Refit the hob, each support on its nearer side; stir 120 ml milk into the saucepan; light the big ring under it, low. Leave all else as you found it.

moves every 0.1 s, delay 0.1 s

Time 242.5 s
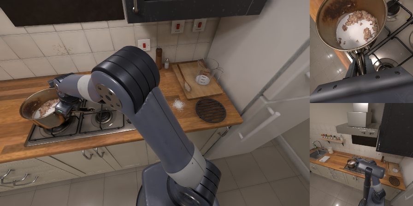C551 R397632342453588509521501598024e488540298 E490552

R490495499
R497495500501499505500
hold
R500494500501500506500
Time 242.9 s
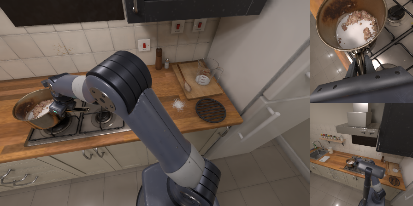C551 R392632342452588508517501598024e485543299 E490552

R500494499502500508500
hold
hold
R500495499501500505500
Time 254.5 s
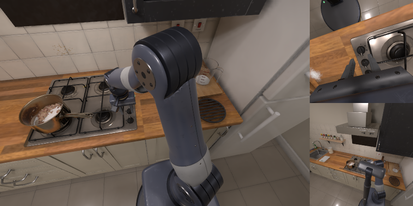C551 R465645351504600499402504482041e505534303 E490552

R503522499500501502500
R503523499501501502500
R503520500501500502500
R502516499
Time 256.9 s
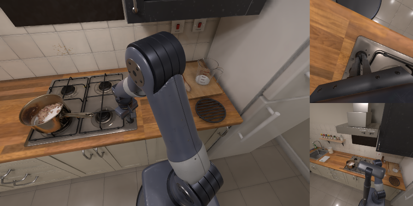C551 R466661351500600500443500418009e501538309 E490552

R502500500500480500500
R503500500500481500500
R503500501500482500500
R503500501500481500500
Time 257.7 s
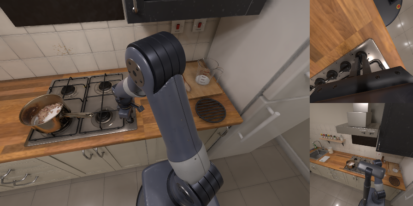C551 R466661351500600500495500400009e501538309 E490552

R503500501500481500500
R503500502500481500500
R503500502500481500500
R503500502501481500500
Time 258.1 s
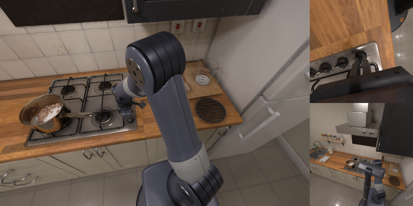C551 R466661351500600499522499403009e501538309 E490552

R503500502501482500500
R503500502500482500500
R503500502500479500500
R503500502501466500500
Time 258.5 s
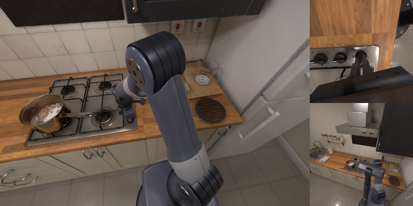C551 R466661350500600499548500412009e501538309 E490552

R503500503501452500500
R503500503500446500500
R502500503501448500500
R502500503501465500500
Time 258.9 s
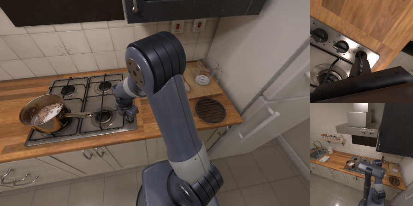C551 R466661350500600499593500463009e501538309 E490552

R502500503501482500500
R502500504501493500500
hold
hold
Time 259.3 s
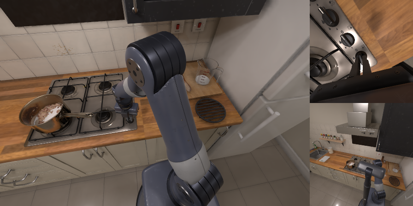C551 R466661350500600499599500487009e501538309 E490552

R501500500500500500500
hold
hold
hold
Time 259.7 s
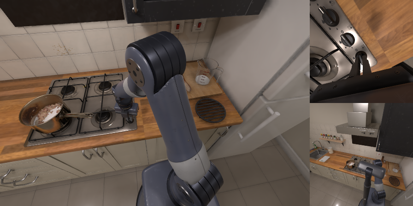C551 R466661350500600499599500487009e501538309 E490552

hold
R501499500
hold
hold
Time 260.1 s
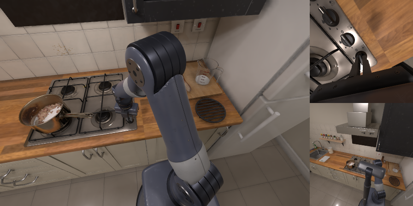C551 R466661350500600499599500487009e501538309 E490552

hold
R501499500500500500510
R501499500500500500509
hold
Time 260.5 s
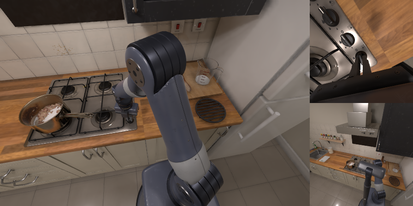C551 R466661350500600499599500487014e501538309 E490552

R501500499
hold
hold
hold
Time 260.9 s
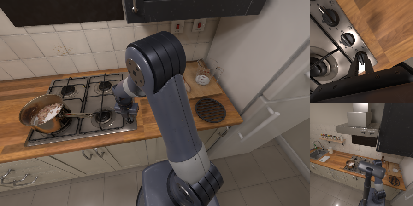C551 R466661350500600499599500487018e501538309 E490552

R501497500
R501488503501500500500
R502479508500501500482
R500480516496506501500
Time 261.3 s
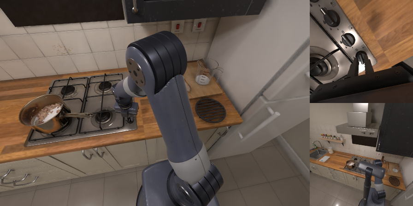C551 R466657351500600500599500487018e503537307 E490552

R498486526491513502500
R496491536487518504500
R494493542485522506500
R492496549483526508500
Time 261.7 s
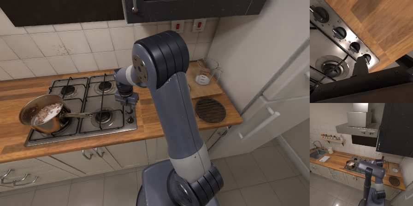C551 R464652361496599488595500470000e503540315 E490552

R490498554483528510500
R489499556484529513500
R489498555486528514500
R490499553488526515500
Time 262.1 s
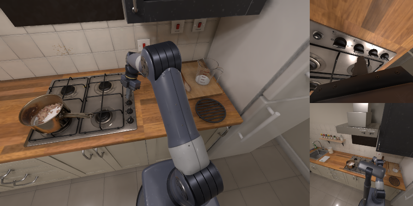C551 R459651387468589468571500430000e506561339 E490552

R490500549490524515500
R492501542493521513500
R493503534495517511500
R495506524497512508500
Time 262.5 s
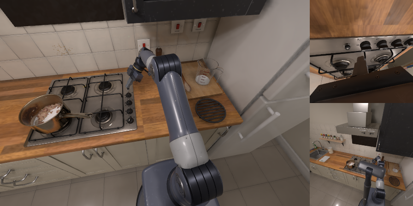C551 R455651408441576471544500410000e511577350 E490552

R497510516499508505500
R498514507500504503500
R500517502
R500511500
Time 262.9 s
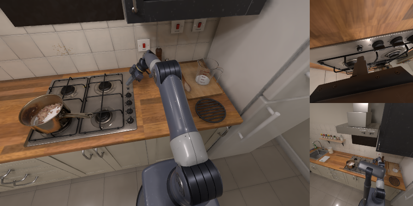C551 R453656414434571476535500406000e512582353 E490552

hold
hold
hold
hold
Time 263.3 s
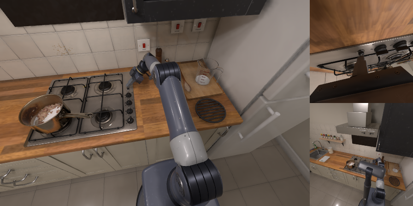C551 R453659414434571476535501406000e511584353 E490552

hold
R501502498500501500500
R502506497
R502507497
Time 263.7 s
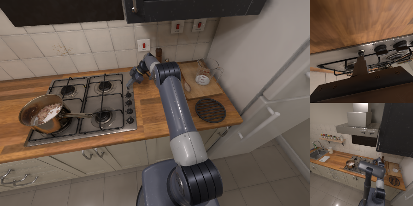C551 R453659414434571476534500406000e511584353 E490552

R502507498499501500500
hold
hold
R501504497
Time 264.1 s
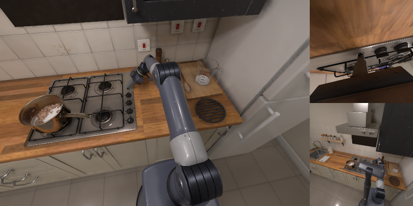C551 R453661414433570477533500406000e512584354 E490552

R501503497
R501497497
R501491498
R501487498
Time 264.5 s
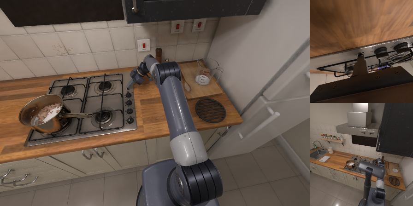C551 R453660413433570477533500406000e512583353 E490552

R501487499
R501491499
hold
hold
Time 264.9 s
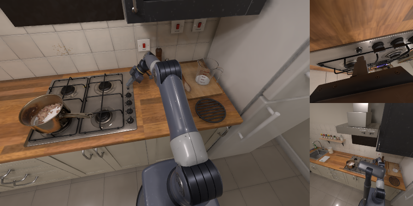C551 R454656413433571476533500406000e512581352 E490552

hold
hold
hold
hold
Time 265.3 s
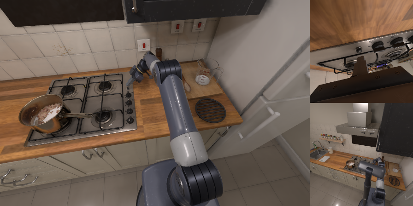C551 R454656413433571476533500406000e512581352 E490552

hold
hold
hold
hold
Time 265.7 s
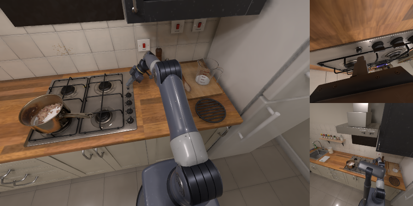C551 R454656413433571476533500406000e512581352 E490552

hold
hold
hold
hold
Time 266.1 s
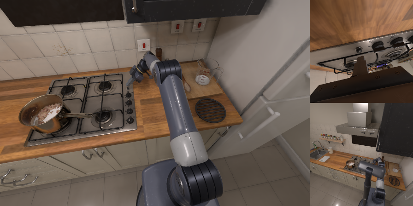C551 R454656413433571476533500406000e512581352 E490552

hold
hold
hold
hold
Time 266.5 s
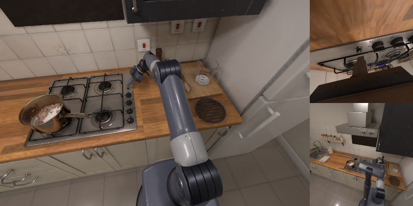C551 R454656413433571476533500406000e512581352 E490552

hold
hold
hold
hold
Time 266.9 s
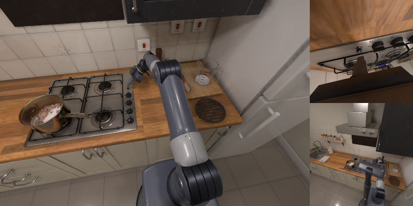C551 R454656413433571476533500406000e512581352 E490552

hold
hold
hold
hold
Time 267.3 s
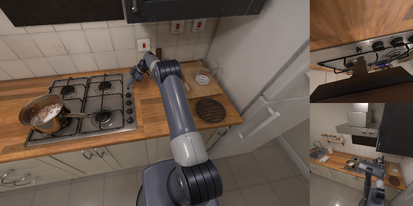C551 R454656413433571476533500406000e512581352 E490552

hold
hold
hold
hold
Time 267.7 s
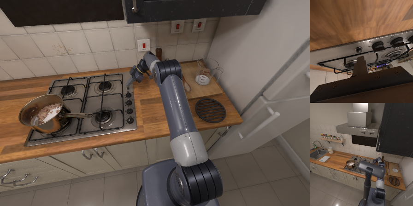C551 R454656413433571476533500406000e512581352 E490552

hold
hold
hold
hold
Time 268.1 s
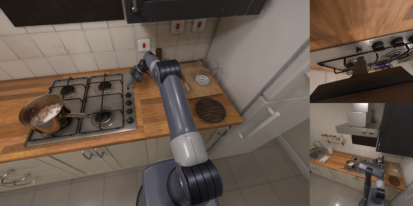C551 R454656413433571476533500406000e512581352 E490552

hold
hold
hold
hold
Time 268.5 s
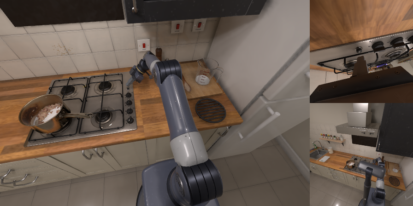C551 R454656413433571476533500406000e512581352 E490552

hold
hold
hold
hold
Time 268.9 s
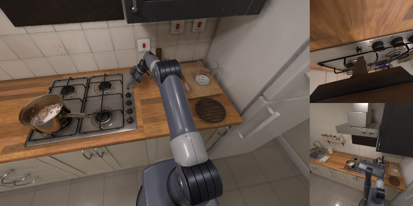C551 R454656413433571476533500406000e512581352 E490552

hold
hold
hold
hold
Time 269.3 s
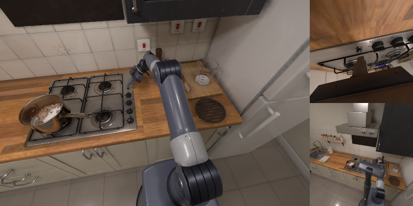C551 R454656413433571476533500406000e512581352 E490552

hold
hold
hold
hold
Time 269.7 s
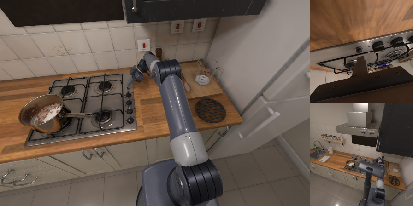C551 R454656413433571476533500406000e512581352 E490552

hold
hold
hold
hold
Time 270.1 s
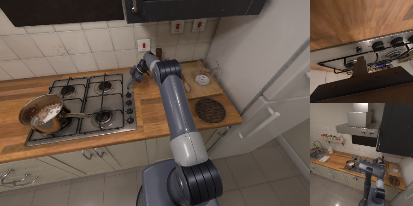C551 R454656413433571476533500406000e512581352 E490552

hold
hold
hold
hold
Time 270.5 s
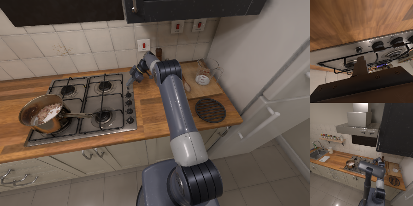C551 R454656413433571476533500406000e512581352 E490552

hold
hold
hold
hold
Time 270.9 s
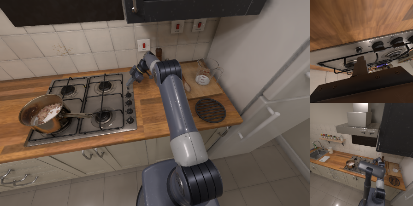C551 R454656413433571476533500406000e512581352 E490552

hold
hold
hold
hold
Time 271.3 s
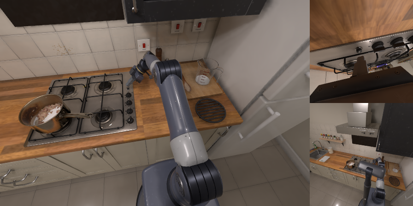C551 R454656413433571476533500406000e512581352 E490552

R501488499
R502476497501501500540
R509469485502505496540
R517467471502510491540
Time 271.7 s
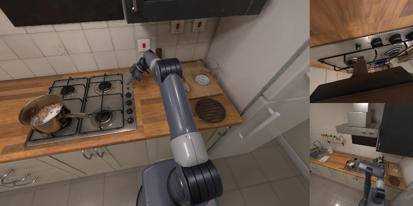C551 R454649412434572478531500405002e513571348 E490552

R522466461503513489540
R525467456502514487540
R527467453501515486535
R526467454501515486500
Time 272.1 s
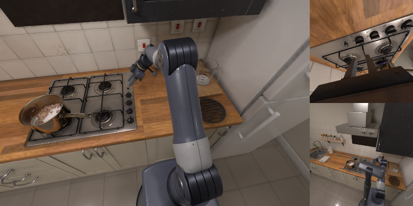C551 R464635395444583493512500401038e517543325 E490552

R526467454500515486500
R527468454499515487500
R527467453498515487500
R527467453497514486500
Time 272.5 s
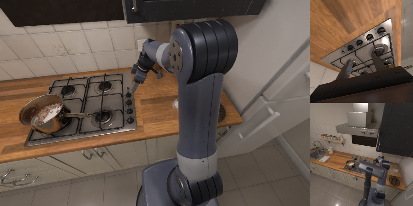C551 R476621375462592505488501401060e523528298 E490552

R525469456496513487500
R523472460496513489500
R517479470497510492500
R511487481497506494500
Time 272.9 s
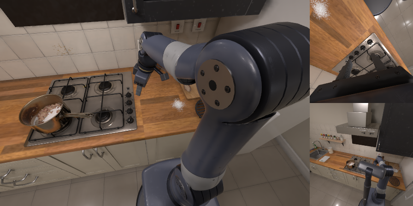C551 R486608357479598508468501405060e529523279 E490552

R506493491
R502497498499501499500
hold
R500500500
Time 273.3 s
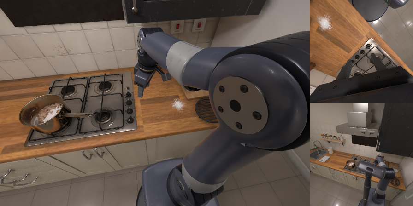C551 R488606353484598506464500407060e530523277 E490552

hold
hold
hold
hold
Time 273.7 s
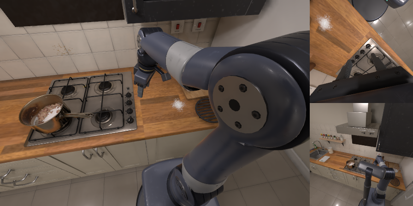C551 R488606353484598506465500406060e530523277 E490552

hold
hold
hold
hold
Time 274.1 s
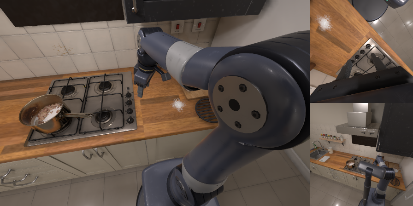C551 R488606353484598506465500406060e530523277 E490552

hold
hold
hold
hold
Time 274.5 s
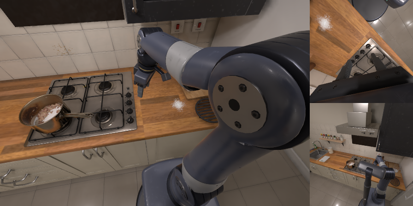C551 R488606353484598506465500406060e530523277 E490552

hold
hold
hold
hold
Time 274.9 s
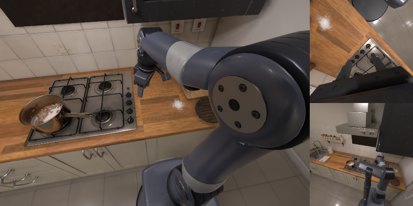C551 R488606353484598506465500406060e530523277 E490552

hold
hold
hold
hold
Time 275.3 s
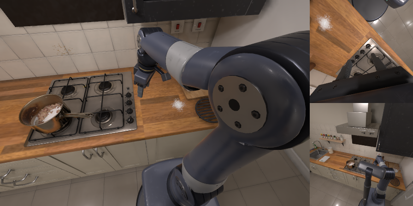C551 R488606353484598506465500406060e530523277 E490552

hold
